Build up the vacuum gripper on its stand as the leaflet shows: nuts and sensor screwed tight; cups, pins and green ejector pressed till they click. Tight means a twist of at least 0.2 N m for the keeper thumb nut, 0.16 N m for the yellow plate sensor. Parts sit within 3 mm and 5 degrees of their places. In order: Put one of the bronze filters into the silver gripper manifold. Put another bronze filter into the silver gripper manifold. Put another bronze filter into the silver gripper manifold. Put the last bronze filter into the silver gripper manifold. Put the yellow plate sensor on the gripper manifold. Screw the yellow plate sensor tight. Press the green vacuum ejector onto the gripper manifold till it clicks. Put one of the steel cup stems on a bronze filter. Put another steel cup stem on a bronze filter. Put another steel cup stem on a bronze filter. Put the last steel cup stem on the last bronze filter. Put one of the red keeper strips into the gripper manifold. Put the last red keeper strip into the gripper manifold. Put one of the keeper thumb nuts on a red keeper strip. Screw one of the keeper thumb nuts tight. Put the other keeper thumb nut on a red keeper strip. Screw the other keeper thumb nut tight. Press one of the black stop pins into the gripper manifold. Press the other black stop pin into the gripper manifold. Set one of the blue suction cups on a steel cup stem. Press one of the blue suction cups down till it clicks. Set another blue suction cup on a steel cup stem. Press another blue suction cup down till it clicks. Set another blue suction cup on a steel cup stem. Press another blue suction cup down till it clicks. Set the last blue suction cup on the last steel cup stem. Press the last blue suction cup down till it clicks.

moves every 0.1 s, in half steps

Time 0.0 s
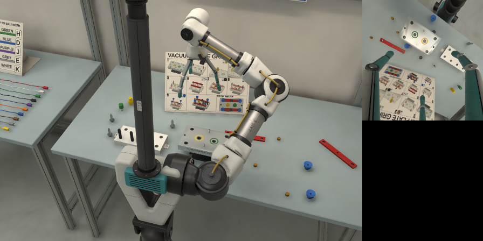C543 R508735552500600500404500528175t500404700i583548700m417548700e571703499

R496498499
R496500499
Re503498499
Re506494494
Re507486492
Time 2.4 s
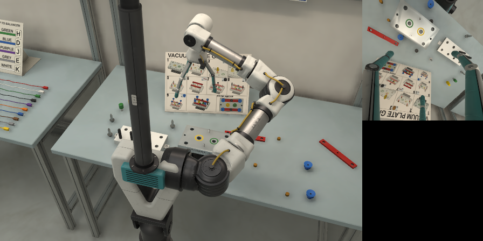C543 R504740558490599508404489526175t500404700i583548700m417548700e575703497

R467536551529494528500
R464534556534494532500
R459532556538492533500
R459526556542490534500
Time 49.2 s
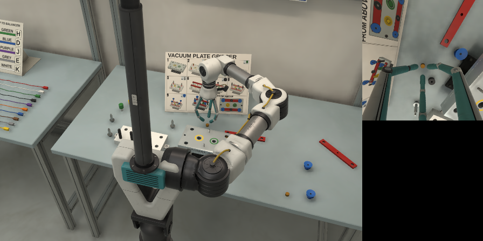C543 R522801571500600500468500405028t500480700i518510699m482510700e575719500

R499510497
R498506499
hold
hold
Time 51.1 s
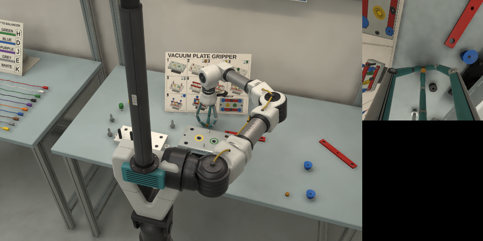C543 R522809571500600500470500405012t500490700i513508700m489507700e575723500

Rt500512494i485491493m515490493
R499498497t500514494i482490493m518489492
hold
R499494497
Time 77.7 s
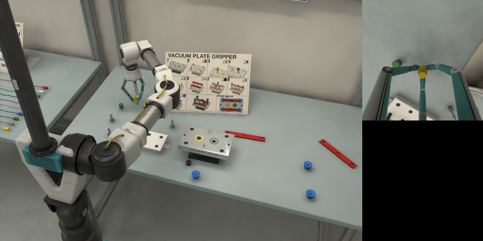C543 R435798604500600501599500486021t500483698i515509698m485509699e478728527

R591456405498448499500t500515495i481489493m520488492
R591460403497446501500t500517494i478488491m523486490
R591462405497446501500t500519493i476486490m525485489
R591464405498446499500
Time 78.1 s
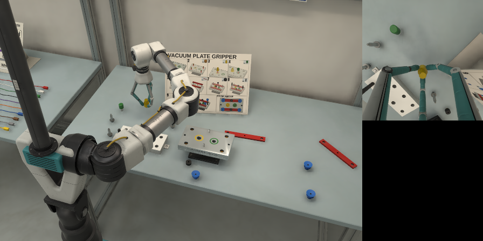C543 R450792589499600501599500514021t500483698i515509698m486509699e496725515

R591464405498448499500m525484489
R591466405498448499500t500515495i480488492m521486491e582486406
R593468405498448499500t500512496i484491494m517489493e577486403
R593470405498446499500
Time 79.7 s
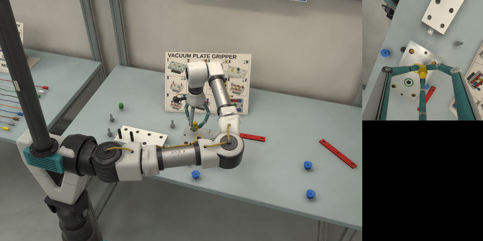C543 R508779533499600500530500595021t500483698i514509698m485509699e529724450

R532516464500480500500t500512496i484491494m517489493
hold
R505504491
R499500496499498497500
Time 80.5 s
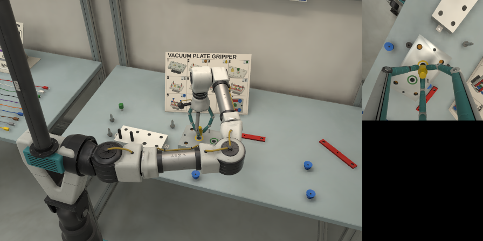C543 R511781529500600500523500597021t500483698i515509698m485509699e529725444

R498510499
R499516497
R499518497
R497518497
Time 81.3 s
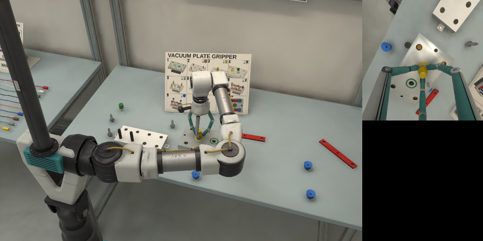C543 R511787529500600500523500597021t500483698i515509698m486508698e529726443

Rt500513496i482489493m519488492
hold
Rt500515495i479487491m521487491
Rt500517495i476486490m524486490
Rt500518494i475485489m525485489
R499502497500502500500
R498500499500514500500e501494498
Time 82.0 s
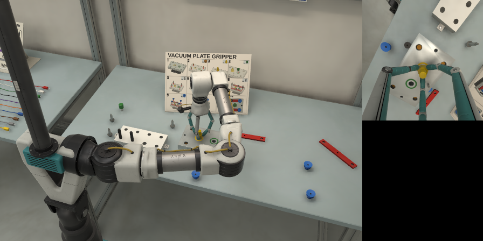C543 R511787529500600500523500597021t500483698i515509698m486508698e529726443

R498500499500526500500
R498500499500536500500
R498500499500546500500
R498500499500576500500
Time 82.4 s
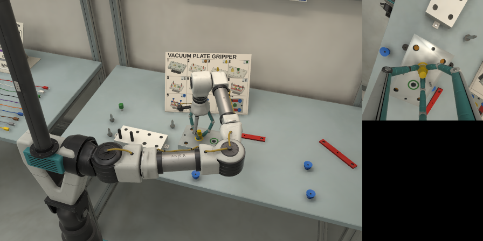C543 R511787530500600500536500593021t500483698i515508698m486509698e529725443

R498500499500608500500
R498500499500636500500
R498500499500648500500
R498500499500654500500i474487489m524484489e499498496
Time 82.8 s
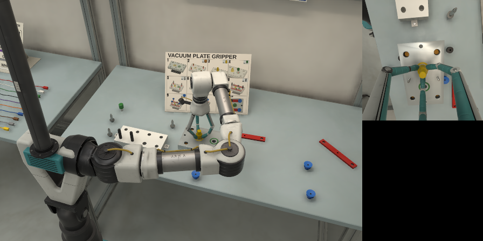C543 R511787529500600500585500553021t500483698i515508698m486509698e529726443

R498500499501656498500
R497500501501658498500
R498500499501658498500
R498500499500656500500
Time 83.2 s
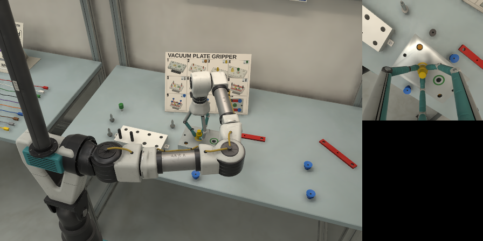C543 R511787529500600500596500473021t500483698i515508698m486508698e529725443

R498500499500656500500
R498500499500656500500e501498498
R498500499500656500500
R498500499500656500500
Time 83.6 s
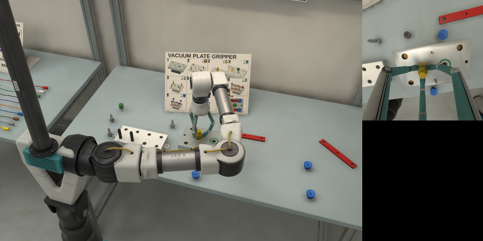C543 R511787530500600500545500411021t500483698i514508698m486508698e529725443

R500498500500656500500
R500498500500656500500
R498500499501656498500
R498500499501656498500e499498496
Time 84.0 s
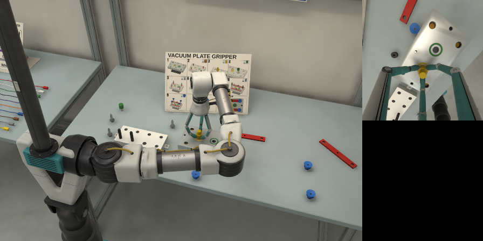C543 R511787530499600500465500406021t500483698i514509698m486508698e529726443

R498500499500656500500
R500498500500658500500
R500500500500658500500
R498498499498656499500
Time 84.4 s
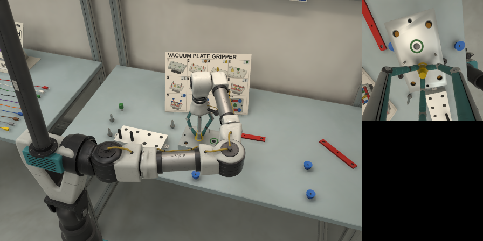C543 R511787530500600501411500454021t500483698i515509698m486508698e529725443

R498498499498656499500e501496496
R498498499500656500500
R499498497500656500500
R499498497500656500500
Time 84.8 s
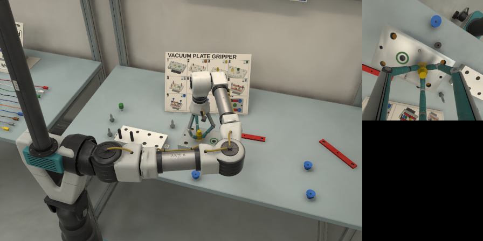C543 R511787530500600500406500534021t500483698i515508698m486509698e529725443

R499498497500650500500
R498498499500622500500
R498498499500588500500
R498498499500550500500
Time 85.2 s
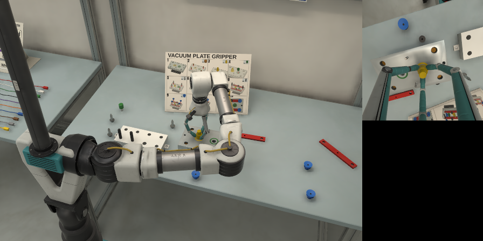C543 R511787530500600500454500589021t500483698i515508698m486508698e529725443

Rt500511497i482492493m516489494
Rt500514496i479490492m518487492
Rt500516495i476489490m521485491
Rt500519494i474487489m524484489
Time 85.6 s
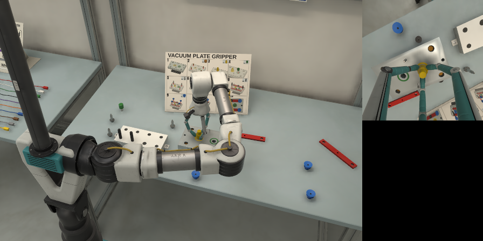C543 R511787530500600500469500595021t500483698i515508698m486508698e529725443

hold
Rt500514495i480490492m518488492
R498500499500502500500t500505499i493497498m506496498
R498500499500500500500t500499500i501500500m499500500
R498500499500474500500t500499500i501501500m499501500
R498498499500440500500t500498500i501501500m498501500
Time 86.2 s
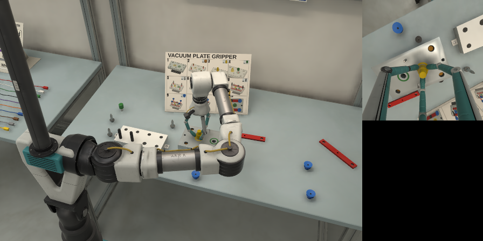C543 R511787530500600500469500595024t500481698i517509698m485509699e529725443

R496498499500400500500t500498500i501501500m498501500e501496498
R496496499500372500500t500496500i503501500m497502500
R497496497500356500500t500498500i503501500
R497496497500348500500t500498500m497502500
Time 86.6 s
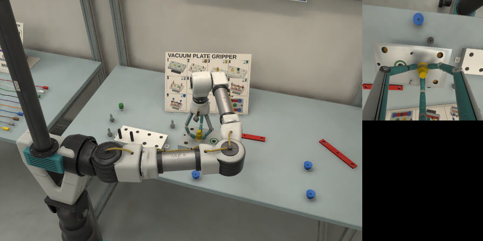C543 R511787530500600500420500560031t500477698i520511699m482511699e529725443

R497496497500346500500t500498501i502501501m497502501
R496496499500344500500t500497501i502501501m497501501
R496496499500344500500e501498498
R498496499500344500500
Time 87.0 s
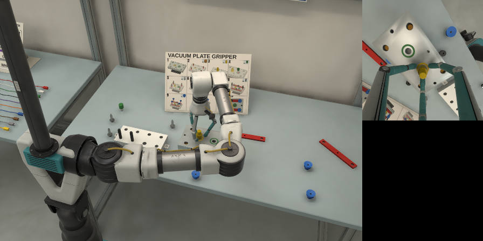C543 R511787530500600500402500482037t500475699i522512700m478512700e529725444

R498496499502344501500
R498496499502344501500m499501500
R496498499500344500500
R496498499500344500500e500498500
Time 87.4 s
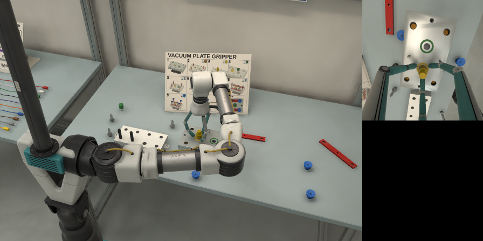C543 R511787530499600500447500415038t500475699i522512700m477513700e529725443

R496496499500344500500
R498496499502344501500
R498496499502344501500
R498496499500344500500
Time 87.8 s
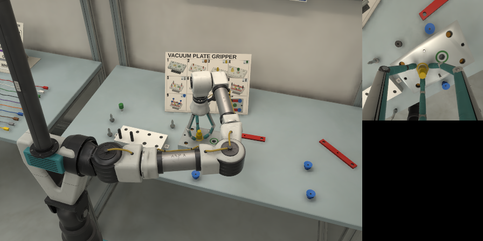C543 R511787530500600500526500404038t500475699i522512700m477513700e529725443

R496496499500344500500
R496496499500344500500e500498494
R496498499500344500500
R497496497500344500500
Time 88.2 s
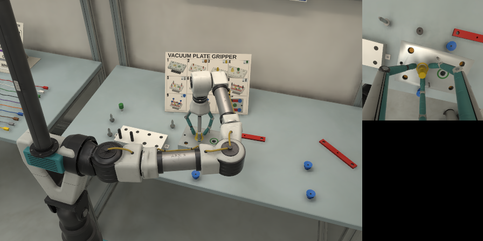C543 R511787530500600500589500454038t500475699i522512700m477513700e529725444

R496498499500344500500
R498498499500344500500
R498496499500344500500
R498496499500344500500e501498496
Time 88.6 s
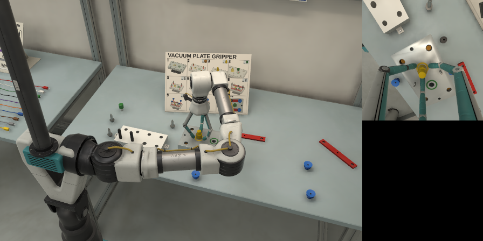C543 R511787530500600500594500535038t500475699i522512700m477513700e529726444

R498496499500344500500
R498496499500346500500t500502500i497499500m503498500
R496496499500360500500t500508500i493496500m507496500
R497496497500380500500t500502499i497499499m503498499
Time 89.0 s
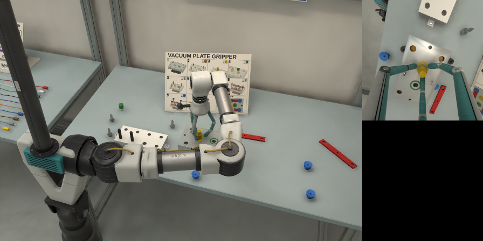C543 R511787530500600500539500592031t500478699i519511700m480511700e529725444

R497496497500418500500t500509497i489493496m511493496
R496498499500462500500t500504500i497498500m503498500
R496498499500514500500t500497501i502501501m497502501
R498498499500560500500t500504499i492494497m507497498
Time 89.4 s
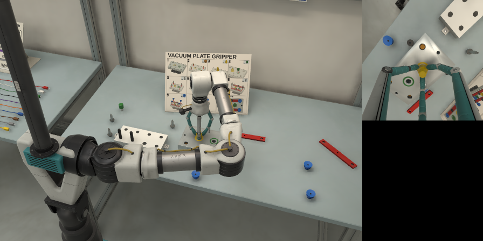C543 R511786530500600500509500600025t500481699i516510699m484509699e529726443

R498498499500600500500t500513495i481488492m519490493e500496500
R498496499500628500500t500521492i473484488m527484488
R496496499500644500500t500520493i472486488m524485489
R496496499500652500500t500513496i480492493m515490494
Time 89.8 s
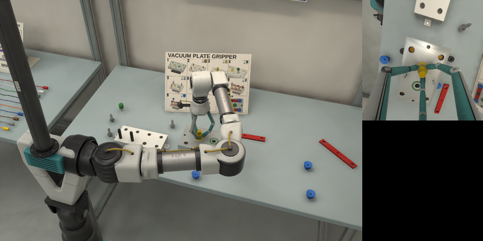C543 R511787530500600500563500578021t500483698i516507698m487508698e529725444

R496496499500654500500t500512497
R498496499500656500500t500513496i479491492m517489493
R498496499500656500500t500512496i481491493e500496494
R498496499500656500500t500514496i480490493m518489493
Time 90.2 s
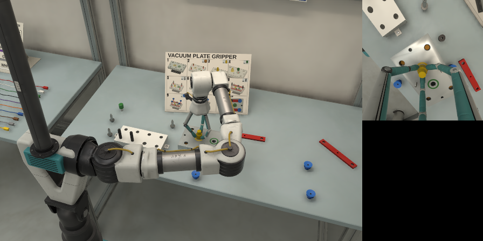C543 R511787530500600500600500507021t500482698i515508698m486508698e529726444

R496496499501656498500t500513496i481491493m517490493
R496496499501656498500t500515495i479490492m520489492
R498496499501656498500t500513496i481491493m517490493
R498496499500656500500t500515496i479490492m520488492
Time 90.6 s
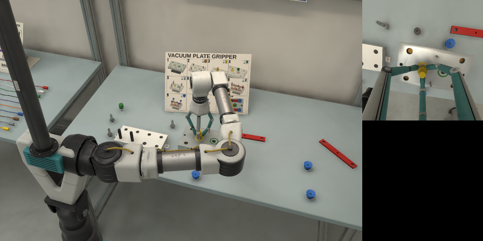C543 R511787529500600500572500431021t500482698i515508699m486508698e529725443

R498496499500656500500t500517494i476488490m523487490
R498496499500656500500t500519494i474486489m526485489e501496498
R498496499500656500500
R498496499501658498500i473486489
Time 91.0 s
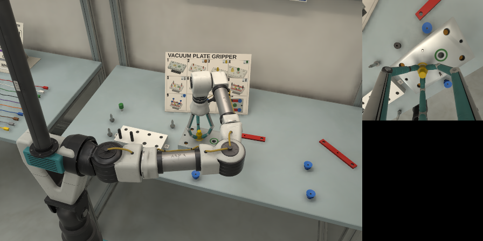C543 R511787530500600500509500400021t500483698i515508698m486508698e529725443

R498496499501658498500
R498496499501656498500
R498496499500656500500
R498496499500656500500e500498500
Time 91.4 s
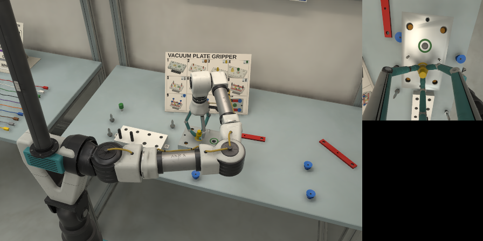C543 R511787530500600500425500434021t500484698i515508699m486509699e529725443

R498496499500656500500
R498496499500656500500
R498496499500656500500
R499496497500656500500t500517494i472487488m525484488
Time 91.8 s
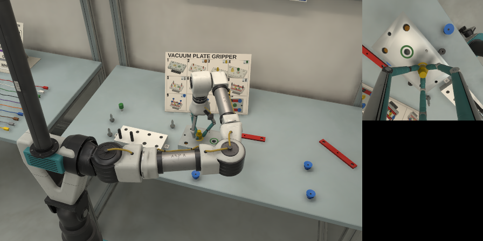C543 R511787530500600500401500511021t500484698i515508699m486509699e529725443

R498496499500656500500e499496496
R498496499500654500500
R498496499500642500500
R498496499500622500500
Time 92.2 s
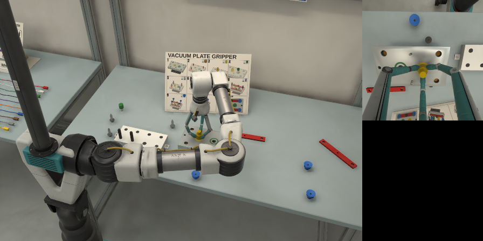C543 R511787530500600500440500580021t500483698i515509699m486509698e529725443

R498496499500584500500
hold
hold
hold
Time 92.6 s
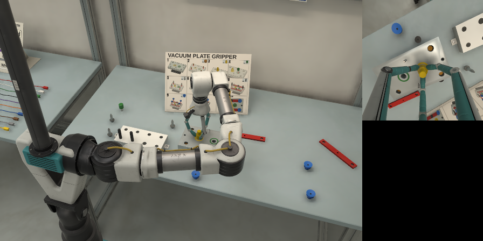C543 R511787530500600500472500596021t500483698i515509699m487509698e529725443

hold
hold
R498496499499502497500t500513495i478489491m519488492
R498496499499498497500t500504499i492496498m506496498
R498496499500472500500t500499500i501500500m499500500
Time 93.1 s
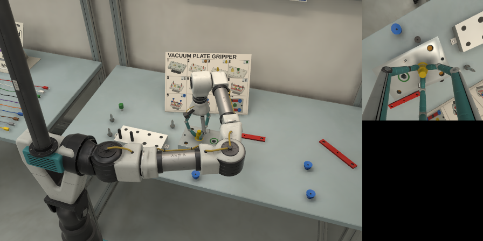C543 R511787530500600500473500596022t500482698i515509699m486509698e529725443

R499496497500436500500t500499500i501501500m499501500
R497498497500398500500t500499500i501501500m499501500
R496498499500370500500t500498500i501501500m499501500
R496498499500354500500t500495500i504502500m495503500e501498498
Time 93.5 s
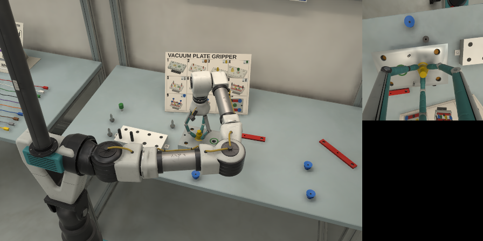C543 R511787530500600500435500576026t500480698i518511699m484510699e529725443

R496498499500348500500t500495501i505502500
R496496499500346500500m495502501
R496496499500344500500t500498501
R496496499500344500500
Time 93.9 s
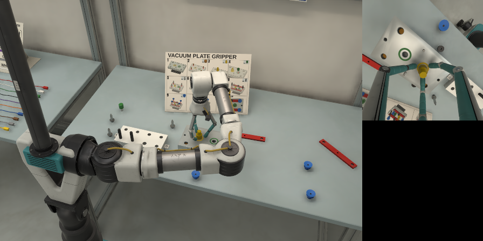C543 R511787530500600500401500515037t500475699i522513700m479513699e529725443

R498498499500344500500
R498498499500344500500e501498498
R498498499500344500500
R496496499502344501500
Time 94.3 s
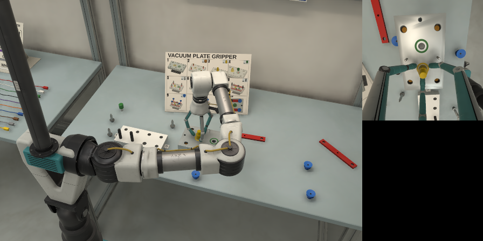C543 R511787530500600500429500429038t500475699i523513700m478513700e529725444

R496496499502344501500
R497496497502344501500
R497498497500344500500
R499498497500344500500e500498494
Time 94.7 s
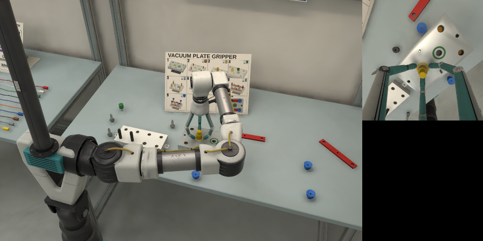C543 R511787530500600500504500400038t500475699i523513700m478513700e529725443

R498498499500344500500
R498496499500344500500
R496498499500344500500
R496498499500344500500
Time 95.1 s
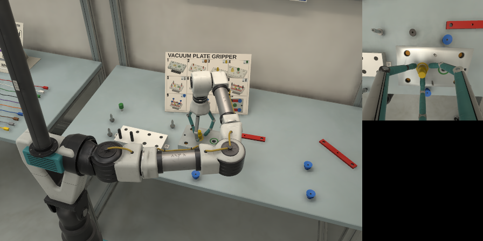C543 R511787530500600500569500428038t500475699i523513700m478513700e529725444

R496498499502344501500
R496496499502344501500e500498492
R498496499500344500500
R498496499500344500500
